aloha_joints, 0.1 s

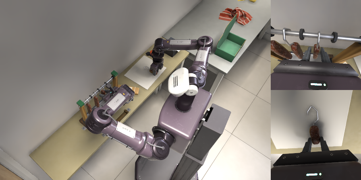R joints 115 83 -128 106 -76 -1 -64, 387 -436 820, 0 0 -100, -8 -100 0, 28. L joints 120 16 -118 118 -60 -38 0, 543 4 980, 80 -13 -58, -16 -99 0, 32. Torso joints 664. Base. Camera -26 623 2230, 27 -49 -83, -86 -51 2
[2.087, 0.283, -2.051, 2.053, -1.052, -0.661, -0.003, 0.29, 2.000, 1.455, -2.236, 1.854, -1.328, -0.020, -1.115, 0.26, 0.664, 0.000, 0.000, 0.000]

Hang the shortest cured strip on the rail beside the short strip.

[2.096, 0.286, -2.041, 2.072, -1.074, -0.657, 0.019, 0.29, 2.009, 1.459, -2.226, 1.859, -1.346, -0.016, -1.111, 0.23, 0.665, 0.000, 0.000, 0.000]
